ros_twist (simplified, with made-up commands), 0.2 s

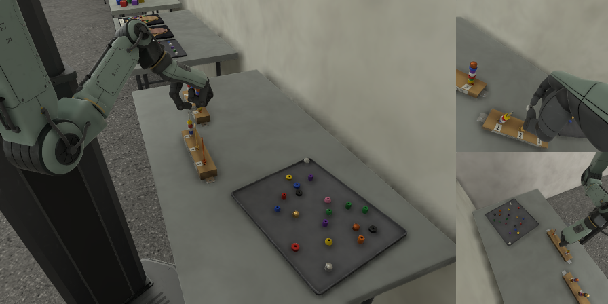R -23 406 141, 2 3 -100, 54 84 4, 3, tips 22 39 129, 24 68 131, 8 54 76, -13 51 67. Base. Camera 635 -65 594, -59 53 -61, 69 73 -3

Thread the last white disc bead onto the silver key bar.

twist: {linear: {x: -0.115, y: 0.005, z: -0.044}, angular: {x: 0.00, y: 0.00, z: 0.00}}
gripper: {position: 0.000}
thumb: {thumb_x: 0.000, thumb_y: 0.000, thumb_z: 0.000}
index: {index_x: 0.000, index_y: 0.000, index_z: 0.000}
middle: {middle_x: 0.000, middle_y: 0.000, middle_z: 0.000}
ring: {ring_x: 0.000, ring_y: 0.000, ring_z: 0.000}
cmd_vel: {linear: {x: 0.000, y: 0.000}, angular: {z: 0.00}}
